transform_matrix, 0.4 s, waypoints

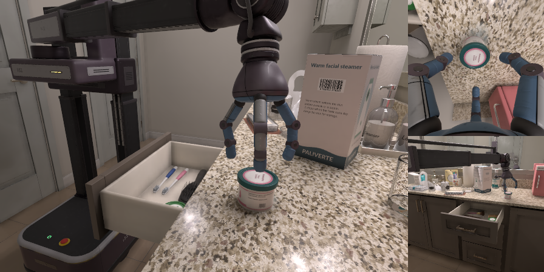R 483 939 269, 21 11 -97, 39 90 19, 95, tips 0 -56 146, 48 28 147, -48 28 147. Camera 846 956 421, -90 -29 -33, -31 95 2
matrix: -0.897 0.389 0.212 0.483 0.417 0.902 0.110 0.939 -0.148 0.187 -0.971 0.269; gripper: 0.095; thumb: 0.000 -0.056 0.146; index: 0.048 0.028 0.147; middle: -0.048 0.028 0.147

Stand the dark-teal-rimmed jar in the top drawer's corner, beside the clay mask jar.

matrix: -0.897 0.389 0.210 0.483 0.417 0.902 0.110 0.939 -0.147 0.186 -0.972 0.203; gripper: 0.096; thumb: 0.000 -0.056 0.147; index: 0.049 0.028 0.147; middle: -0.049 0.028 0.147
